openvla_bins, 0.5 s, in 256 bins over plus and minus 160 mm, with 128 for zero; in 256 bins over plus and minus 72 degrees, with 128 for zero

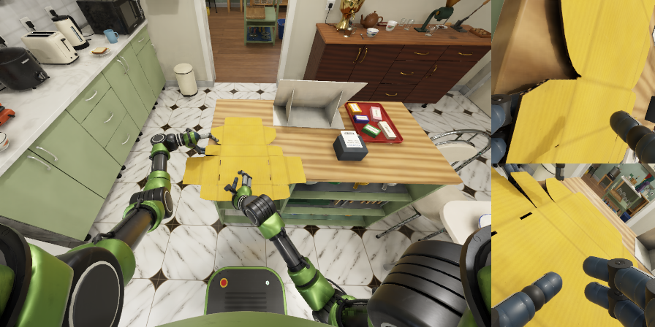R -28 60 765, -12 -58 81, 66 -65 -37, 16, tips 0 -17 146, 12 16 146, -12 16 147. L -172 -93 923, 74 16 65, 60 -61 -52, 58, tips 0 38 146, 12 -37 147, -12 -37 147. Base. Head 0 54. Camera 745, 0 -58 -81

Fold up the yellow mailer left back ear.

141 88 152 92 107 176 32 128 128 128 128 128 128 128 128 128 128 128 128 128 128 128 118 128 128 128 128 128 128 128 128 128 128 128 128 128 128
